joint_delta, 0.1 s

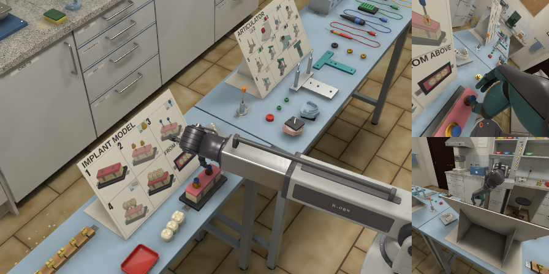R joints -7 91 167 -36 -95 95, 707 -28 1003, 1 1 -100, 0 -100 -1, 29, tips 15 26 122, 24 70 123, 6 70 123, -9 31 78, -18 32 70. Torso joints 689. Base. Camera 118 890 2227, 38 -59 -71, -84 -54 -1

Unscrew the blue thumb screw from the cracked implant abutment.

R500497500499503500501t500500500i500500500m500500500r500500499l501500500 B500500500
